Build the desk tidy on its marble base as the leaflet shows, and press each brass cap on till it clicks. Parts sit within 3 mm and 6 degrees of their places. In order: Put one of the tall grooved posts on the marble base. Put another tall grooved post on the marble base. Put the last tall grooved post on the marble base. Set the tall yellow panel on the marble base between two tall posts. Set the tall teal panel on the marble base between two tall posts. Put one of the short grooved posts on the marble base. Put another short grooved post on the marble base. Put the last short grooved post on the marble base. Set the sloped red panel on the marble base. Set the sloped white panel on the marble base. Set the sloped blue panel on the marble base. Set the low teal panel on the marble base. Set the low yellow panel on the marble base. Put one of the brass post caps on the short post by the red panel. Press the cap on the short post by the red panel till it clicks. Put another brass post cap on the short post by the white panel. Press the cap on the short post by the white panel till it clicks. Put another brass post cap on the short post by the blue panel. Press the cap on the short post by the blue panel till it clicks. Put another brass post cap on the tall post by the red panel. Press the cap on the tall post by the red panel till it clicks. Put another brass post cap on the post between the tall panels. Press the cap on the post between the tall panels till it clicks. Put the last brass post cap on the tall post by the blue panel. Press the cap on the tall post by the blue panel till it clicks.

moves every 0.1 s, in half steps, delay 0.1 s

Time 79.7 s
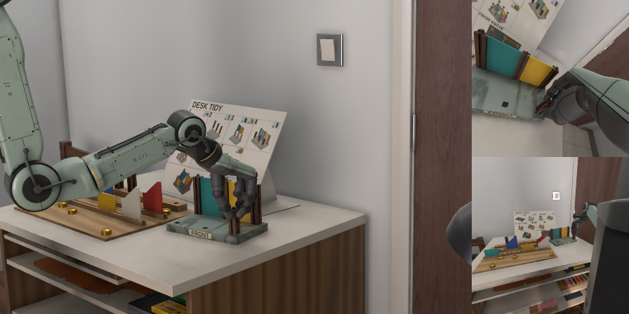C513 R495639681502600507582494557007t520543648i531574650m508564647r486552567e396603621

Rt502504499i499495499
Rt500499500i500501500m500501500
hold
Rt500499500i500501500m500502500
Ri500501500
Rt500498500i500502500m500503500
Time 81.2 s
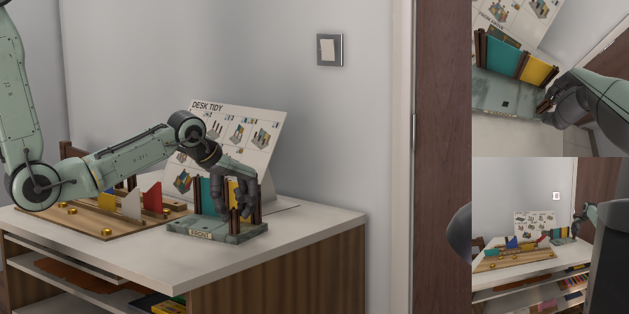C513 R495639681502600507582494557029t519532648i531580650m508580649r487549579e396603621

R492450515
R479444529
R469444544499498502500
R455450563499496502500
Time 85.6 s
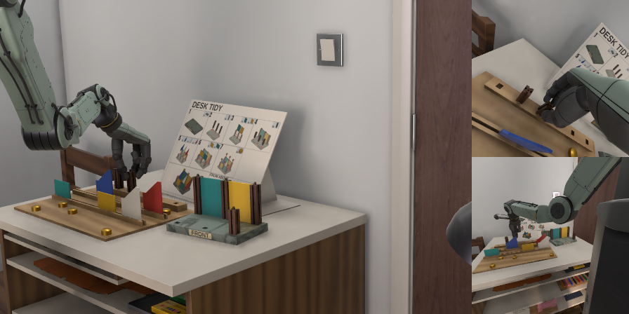C513 R421638785500600500571500570017t519536648i531572650m508573650r487548579e392584675

Rt501510497i499496498m500498498r500500498
Rt502517495i499493497m500496497r500500496
Rt502517495i499492497m500493497
R500490500i499491497r500500496
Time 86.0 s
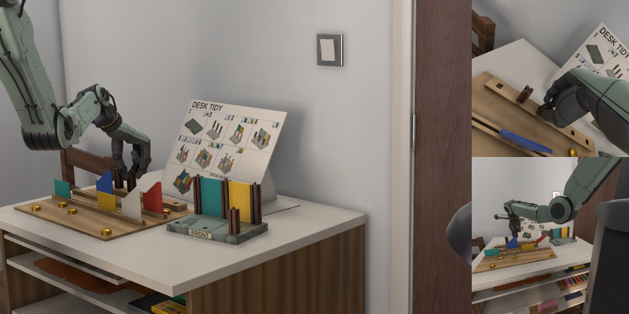C513 R421638785500600500571500570015t520538648i531572650m508572649r487548577e392584675

R499476498r500500497
R501454498r500500497
R503440495m499493497r500501497
R509434487
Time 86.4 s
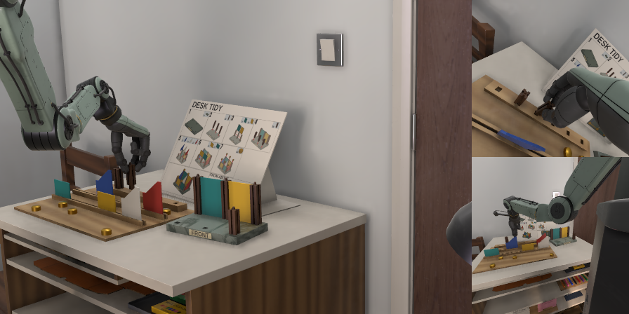C513 R421631785500600500571500570014t520538648i531572649m509572650r487549573e392584675

R516436475498498501500r500501497
R529444454498496501500
R540454437r500501497
R551464423500496500500
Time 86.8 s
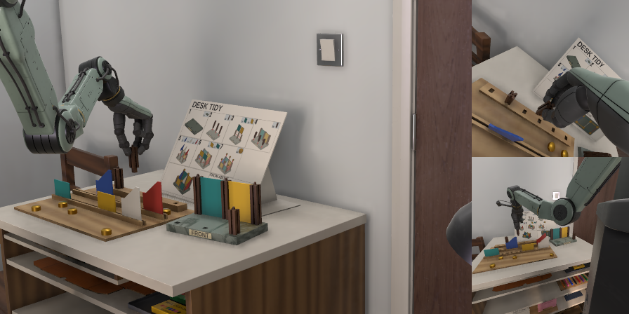C513 R426618777500600500570500571014t520538648i531572649m508572649r487550569e394586673

R556470413498494501500
R559474408r499501499
R557474409498496499500
R558478411498494499500
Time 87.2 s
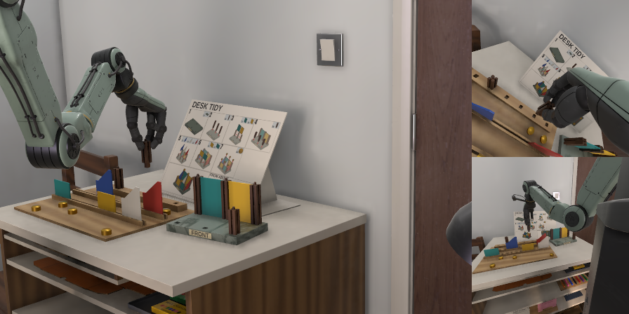C513 R438611759500600500568500574014t520538648i531572649m508572649r486551567e398592661

R558484411498494501500
R555496414
R552508419498496501500
R552524421
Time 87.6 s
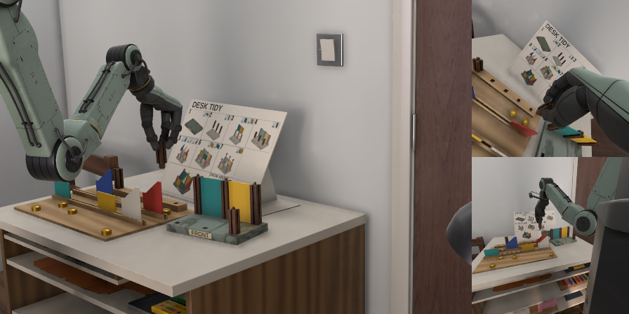C513 R450608740500600500565500576014t520538648i531572649m508572649r486551567e401596650

R552536419498496499500
R551544417499496498500
R551548417500496500500
R551550417498496501500
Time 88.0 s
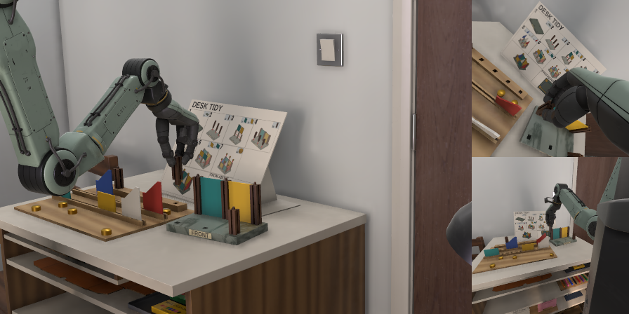C513 R461616722500600500562500578014t520538648i531572649m508572649r486551567e400600637

R552548419498496499500
R548546426499496498500
R542542434500496500500
R536536444
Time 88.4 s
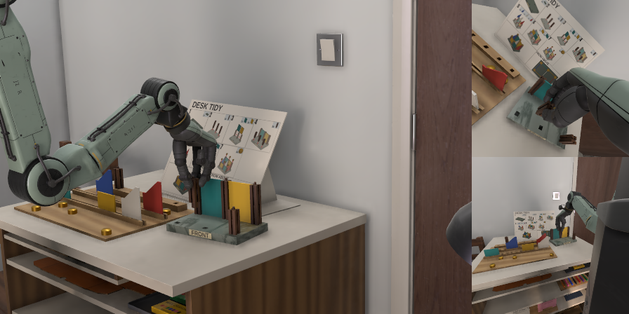C513 R472627705500600499559500580014t520538648i531572649m508572649r486551567e398602627

R527532457499498498500
R515524473
R507514488
R503506495
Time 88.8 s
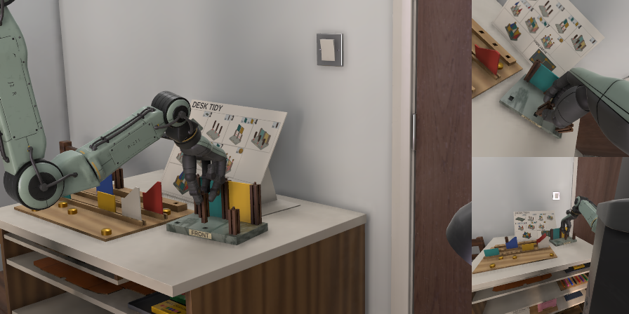C513 R477633696501600500558500581014t520538648i531572649m508572649r486551567e396603623

R502502499
hold
R500500500
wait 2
R499502502
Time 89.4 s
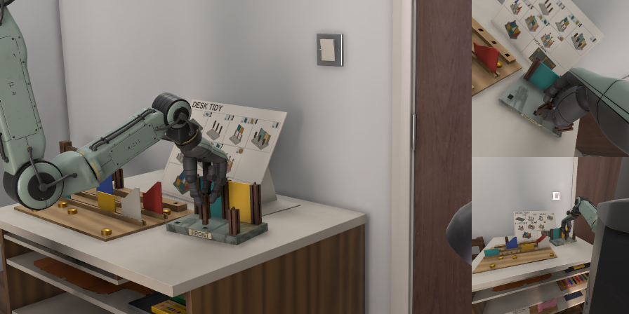C513 R477633696501600499558500581014t520538648i531572649m508572649r486551567e396603623

R499506502498504501500
R499510502498506501500
R499510502498504501500
R500510500
